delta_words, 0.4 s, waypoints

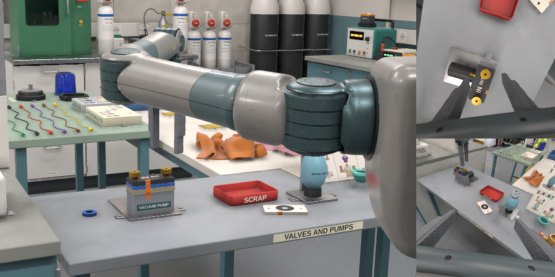R 474 292 1552, -74 51 44, 53 3 85, 128. L -98 394 1694, 0 100 0, 78 0 -63, 70. Base. Camera 568, 0 22 98, 100 -2 0

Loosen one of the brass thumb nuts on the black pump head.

R right 0 tipaway 0 L left 1 down 52 cw 27 close 28 B500500500
